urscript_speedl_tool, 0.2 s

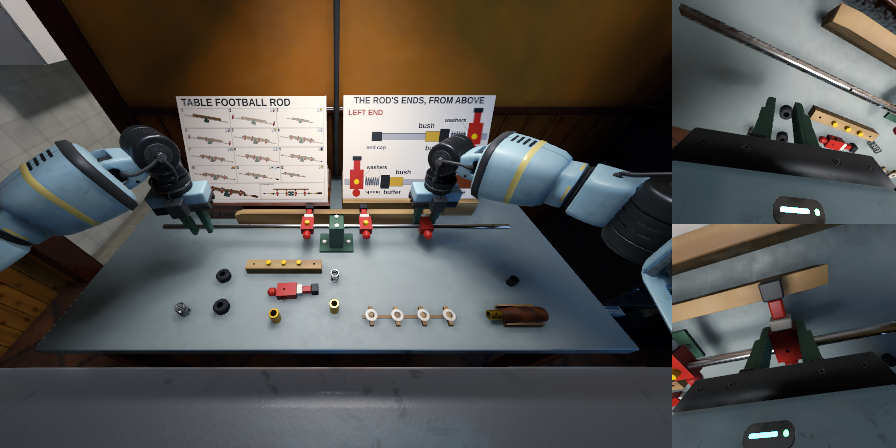R 248 454 446, 0 100 2, 100 0 0, 33. L -330 405 374, 0 100 1, 98 -1 18, 24. Base. Head 0 46. Camera 1430, 0 72 69, 100 0 0

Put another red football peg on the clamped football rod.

speedl(in_tool([0.001, -0.029, -0.002, 0.00, 0.00, 0.00]), a=5) # right
rq_move(200) # right
speedl(in_tool([0.000, 0.000, 0.000, 0.00, 0.00, 0.00]), a=5) # left
rq_move(199) # left
set_base([0.000, 0.000, 0.00])
set_head([0.00, 0.00])
